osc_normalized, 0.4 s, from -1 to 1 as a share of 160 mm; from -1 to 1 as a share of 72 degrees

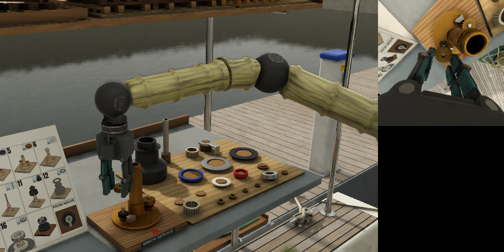R 819 229 149, -1 0 -100, -98 -20 1, 36. Camera 210 1055 684, 42 -84 -34, -89 -45 1

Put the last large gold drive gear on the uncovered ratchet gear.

[-0.001, -0.014, -0.209, 0.000, 0.000, 0.000, 0.43]
